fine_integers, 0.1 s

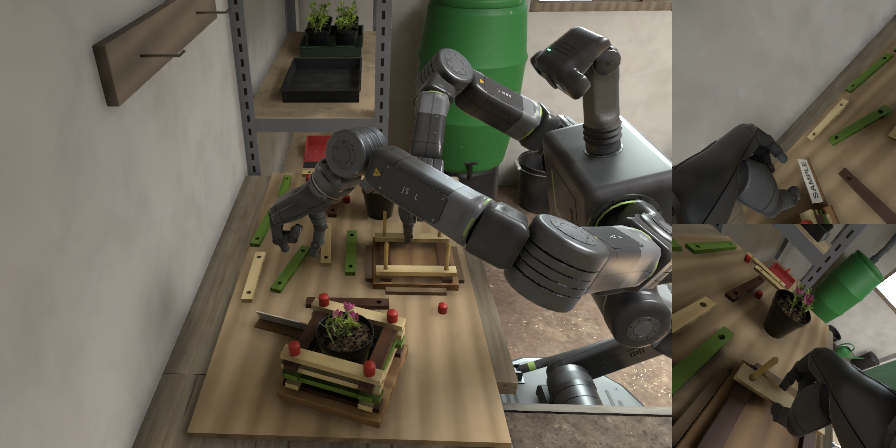R 453 -19 52, -2 1 -100, -2 -100 -1, 8, tips 15 32 124, 15 64 124, 7 45 63, -10 42 56, -22 42 51. L 660 221 184, 0 0 -100, -97 25 0, 21, tips 15 -22 125, 15 -73 126, 6 -44 74, -10 -40 66, -21 -39 60. Base. Camera 564 981 709, 4 -85 -53, -100 -3 -2
45255,-1926,5201,-31359,342,247,779,1498,3174,12353,1540,6397,12440,652,4508,6287,-1049,4221,5625,-2203,4200,5129,66025,22101,18383,-19173,24842,-6,2091,1461,-2225,12462,1497,-7264,12579,610,-4367,7418,-982,-3988,6571,-2148,-3875,5972,0,0,0

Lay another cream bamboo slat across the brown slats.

45297,-2016,5293,-31349,342,236,875,1497,3070,12354,1529,6503,12439,651,4442,6287,-1069,4245,5598,-2164,4197,5124,66003,22090,18414,-19172,24844,-7,2094,1472,-2212,12464,1485,-7290,12575,600,-4384,7447,-991,-4071,6507,-2127,-3870,5978,0,-5,2
